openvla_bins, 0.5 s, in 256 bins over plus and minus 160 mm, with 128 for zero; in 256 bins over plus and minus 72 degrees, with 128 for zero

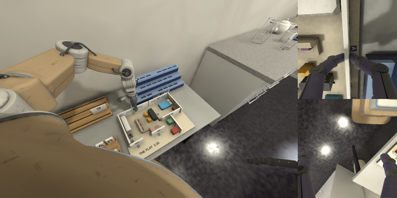R 392 226 305, 0 62 78, -88 -37 30, 126, tips 0 -74 146, 0 74 147. L -99 62 707, 2 66 75, -49 -65 58, 1, tips 0 9 145, 0 -9 146. Base. Head 29 52. Camera 660, 0 -62 -79

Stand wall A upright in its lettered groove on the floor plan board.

128 128 128 128 128 128 255 128 128 128 128 128 128 127 130 130 128 129 127 0 128 142 137 128 108 144 128 128 128 128 128
